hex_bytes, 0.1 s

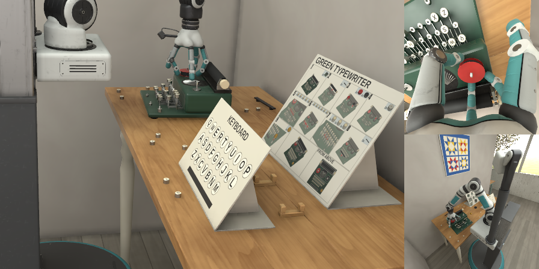R -19 479 2037, 0 100 0, 89 0 46, 57, tips 0 -37 146, 92 -30 143, 21 30 146, -21 29 146, -101 -33 139. Base. Camera 580, 2 33 94, 100 -7 0

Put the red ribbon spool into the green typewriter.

8008008008008008009618008008008247F47E58008008007FC80A80C800800800800800800
